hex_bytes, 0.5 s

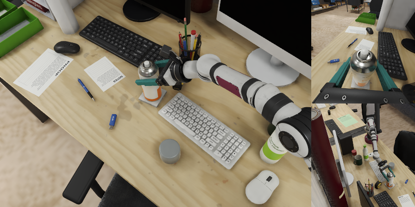R -90 641 513, -75 53 40, 47 0 88, 66. Camera 766, -7 85 53, 100 9 0

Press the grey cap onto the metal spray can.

80B7FD7B2800800800014
